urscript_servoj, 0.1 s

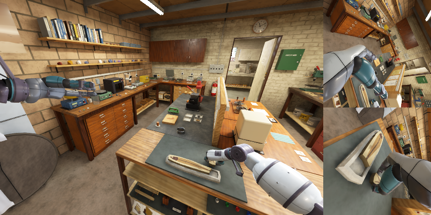R joints 47 47 -44 91 67 -49 -53, 758 -264 39, 43 -14 -89, 33 94 1, 20, tips 22 30 153, 23 86 154, 9 54 89. L joints 30 58 23 136 71 -78 120, 532 336 592, 55 -82 -14, -75 -57 35, 119, tips 21 14 152, 30 -130 154, 6 -130 154. Torso joints 563. Camera 127 11 699, 91 11 -39, 12 -99 0
servoj([0.8129, 0.8123, -0.7743, 1.5943, 1.1651, -0.8584, -0.9314]) # right
rq_move(212) # right
set_thumb([0.022, 0.030, 0.153]) # right
set_index([0.023, 0.086, 0.154]) # right
set_middle([0.009, 0.054, 0.089]) # right
servoj([0.5234, 1.0107, 0.4099, 2.3656, 1.2457, -1.3607, 2.0993]) # left
rq_move(0) # left
set_thumb([0.021, 0.014, 0.152]) # left
set_index([0.030, -0.130, 0.154]) # left
set_middle([0.006, -0.130, 0.154]) # left
set_torso([0.563])

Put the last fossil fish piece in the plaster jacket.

rq_move(243) # right
set_thumb([0.023, 0.040, 0.151]) # right
set_index([0.024, 0.075, 0.152]) # right
set_middle([0.009, 0.054, 0.086]) # right
